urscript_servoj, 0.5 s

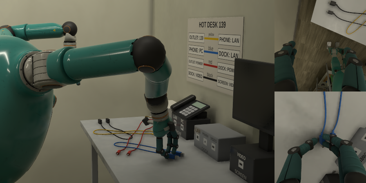R joints 107 93 -105 124 67 -44 48, 485 -302 26, 35 11 -93, 89 28 37, 12, tips 0 -16 146, 12 13 146, -12 13 146. L joints 105 100 -64 119 -72 94 -44, 419 335 216, 1 0 -100, 0 -100 0, 126, tips 0 75 145, 12 -74 147, -12 -74 147. Torso joints 388. Base. Camera -388 -1347 471, 57 81 -17, 82 -58 0
servoj([1.8742, 1.6200, -1.8326, 2.1600, 1.1652, -0.7603, 0.8404]) # right
rq_move(231) # right
set_thumb([0.000, -0.016, 0.146]) # right
set_index([0.012, 0.013, 0.146]) # right
set_middle([-0.012, 0.013, 0.146]) # right
servoj([1.8273, 1.7439, -1.1088, 2.0792, -1.2615, 1.6373, -0.7642]) # left
rq_move(0) # left
set_thumb([0.000, 0.075, 0.145]) # left
set_index([0.012, -0.074, 0.147]) # left
set_middle([-0.012, -0.074, 0.147]) # left
set_torso([0.388])
set_base([0.000, 0.000, 0.0000])

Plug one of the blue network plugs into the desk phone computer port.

servoj([1.9450, 1.5056, -1.8781, 2.0215, 1.3836, -0.8388, 0.7056]) # right
rq_move(228) # right
set_thumb([0.000, -0.016, 0.145]) # right
set_index([0.012, 0.014, 0.146]) # right
set_middle([-0.012, 0.015, 0.147]) # right
servoj([1.8265, 1.7414, -1.1098, 2.0781, -1.2625, 1.6372, -0.7636]) # left
set_base([0.000, 0.000, 0.0002])
